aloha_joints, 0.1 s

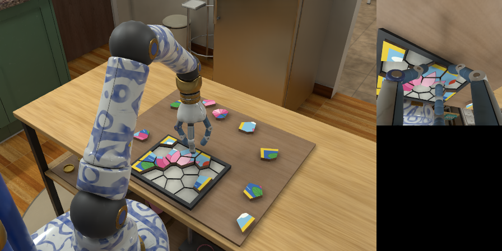R joints -17 33 -3 100 -8 57 108, 482 66 57, -11 -16 -98, 3 -99 16, 48, tips 0 -33 146, 25 14 147, -29 16 147. Torso joints 505. Base. Camera -217 -460 828, 62 48 -62, 61 -80 -2
[-0.301, 0.576, -0.050, 1.742, -0.138, 0.991, 1.893, 0.34, 0.000, -0.033, 0.146, 0.025, 0.014, 0.147, -0.029, 0.016, 0.147, 0.505, 0.000, 0.000, 0.000]

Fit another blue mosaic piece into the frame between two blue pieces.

[-0.246, 0.621, -0.042, 1.630, -0.131, 1.023, 1.793, 0.56, 0.000, -0.050, 0.147, 0.042, 0.024, 0.147, -0.043, 0.025, 0.147, 0.505, 0.000, 0.000, 0.000]
